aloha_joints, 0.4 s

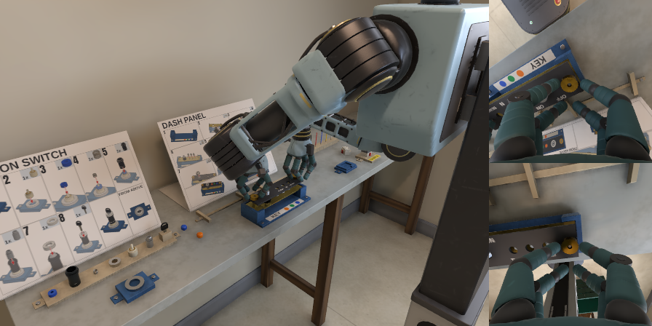R joints 6 -8 -8 93 -7 -103 106, 416 -145 906, -6 1 -100, -15 -99 0, 26, tips 18 -22 131, 19 20 131, -19 11 127, -19 -11 127. L joints 45 17 -73 80 46 -80 -62, 454 42 906, 5 -3 -100, 51 86 0, 28, tips 18 21 131, 19 -23 131, -19 -12 128, -19 11 128. Torso joints 877. Base. Camera -182 717 1454, 63 -64 -44, -71 -71 1
[0.785, 0.305, -1.277, 1.395, 0.808, -1.401, -1.077, 0.25, 0.018, 0.021, 0.131, 0.019, -0.023, 0.131, -0.019, -0.012, 0.128, -0.019, 0.011, 0.128, 0.102, -0.147, -0.142, 1.630, -0.114, -1.805, 1.858, 0.23, 0.018, -0.022, 0.131, 0.019, 0.020, 0.131, -0.019, 0.011, 0.127, -0.019, -0.011, 0.127, 0.877, 0.000, 0.000, 0.000]

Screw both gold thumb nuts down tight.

[0.701, 0.289, -1.159, 1.412, 0.684, -1.488, -0.318, 0.26, 0.018, 0.022, 0.132, 0.019, -0.023, 0.131, -0.019, -0.022, 0.131, -0.019, 0.022, 0.130, 0.152, 0.057, -0.309, 1.631, 0.080, -1.812, 1.221, 0.25, 0.018, -0.023, 0.131, 0.019, 0.022, 0.131, -0.019, 0.021, 0.131, -0.019, -0.021, 0.130, 0.877, 0.000, 0.000, 0.000]
